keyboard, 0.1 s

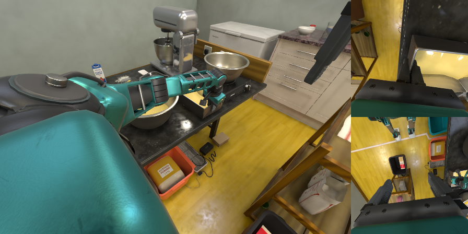R 215 86 136, 0 100 0, -62 0 79, 94. L 190 488 593, 11 96 24, -62 -12 78, 8. Camera 545, 0 68 73, 100 0 0

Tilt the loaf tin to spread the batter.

L> f5 x8
